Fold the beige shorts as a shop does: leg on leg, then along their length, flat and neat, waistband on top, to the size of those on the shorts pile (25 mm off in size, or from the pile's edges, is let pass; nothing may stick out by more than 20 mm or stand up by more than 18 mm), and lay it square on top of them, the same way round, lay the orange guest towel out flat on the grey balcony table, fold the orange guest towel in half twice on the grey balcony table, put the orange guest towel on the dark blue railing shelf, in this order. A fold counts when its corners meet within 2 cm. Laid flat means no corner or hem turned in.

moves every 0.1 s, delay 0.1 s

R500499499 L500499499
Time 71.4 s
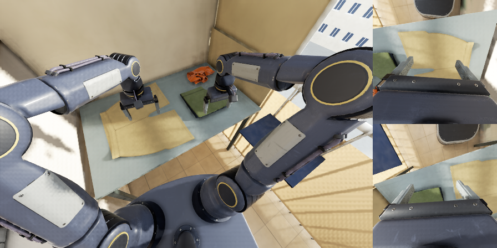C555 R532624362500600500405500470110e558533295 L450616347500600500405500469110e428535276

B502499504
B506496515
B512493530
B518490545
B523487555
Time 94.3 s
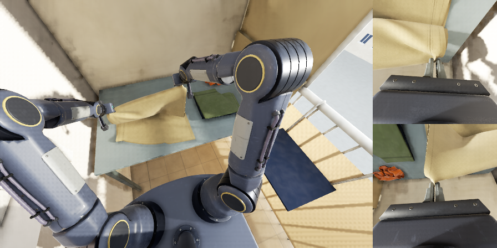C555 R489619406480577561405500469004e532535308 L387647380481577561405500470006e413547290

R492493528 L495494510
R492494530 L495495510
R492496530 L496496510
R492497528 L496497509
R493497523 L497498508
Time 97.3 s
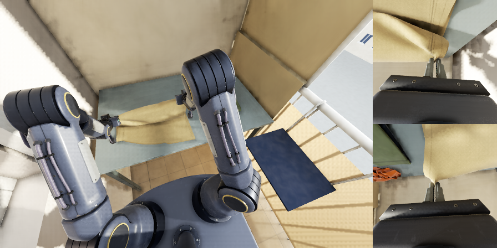C555 R490644404475559577405500469003e507544315 L388660376475560576405500470006e422554302

R506516482504500501500 L503507492504500501500
R506516482504500501500 L502508491504500501500
R506516483504500501500 L502506492504500501500
R506517482504500502500e480518507 L502507491503499501500
R506517481504500502500e480519508 L503507491503499502500
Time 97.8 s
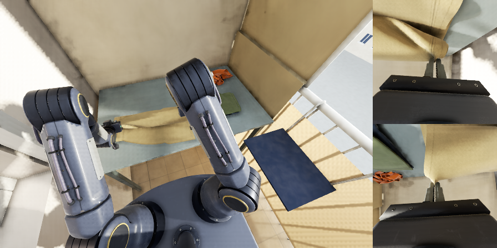C555 R493654395474553581405500469003e498550316 L389665371474554580405500469006e424558306

R506516482504500501500 L503507492504500502500
R507516481504500501500 L503507492504500501500
R506515481504500501500 L503507491503500501500
R506516481505500502500 L503506491504500501500
R507515482505500502500 L503507492504500501500
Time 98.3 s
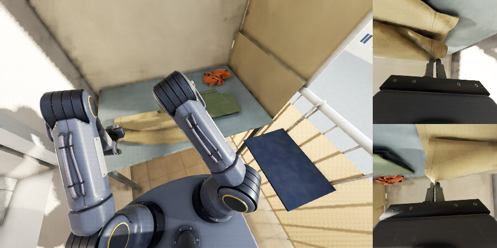C555 R496663385473546584405500469003e489561321 L391669367473548583405500469006e424564311

R507515481504500501500 L503507492503500501500
R507515480504500501500 L503507491503500501500
R507515480504500501500e486534509 L502506491504500501500
R507514481504500502500 L503507491504500501500
R506512483504500501500 L502505493503500501500
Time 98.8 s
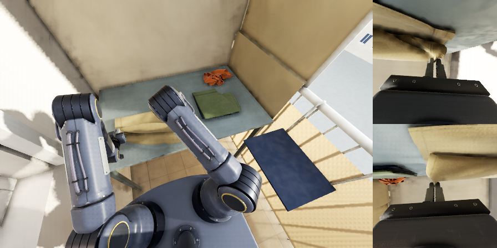C555 R499671375472539588405500469003e481577327 L392673363472542586405500469006e423570315

R505510486503500501500 L502503494502500501500
R504507490502500501500 L501502495502499501500
R504505493502500500500 L501502497
L500501498
hold
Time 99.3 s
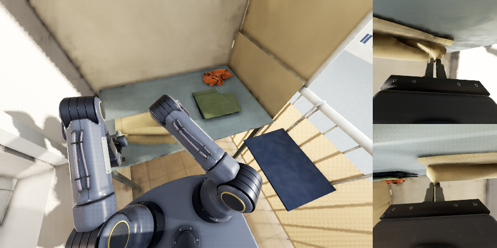C555 R501676369471534589405500469003e478589330 L393675361472539588405500469006e423575317

hold
hold
R500496502 L499497501
R499492506499500500500 L499494503
R498487510 L498491504499500500500
R497482514498500499500 L497489506
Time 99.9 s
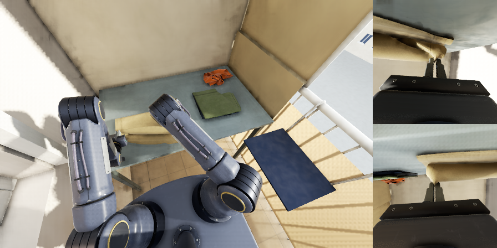C555 R501674370471534589405500469003e479587330 L393674361472539588405500469006e423574317

R495476519497501499500 L497486509499500500500
R494473523497501499500 L497484511498500500500
R494472524497500499500e515459482 L497484511
R494473524497500499500e516463482 L496484511498499499500
R493473525498500499500 L496484512498499499500
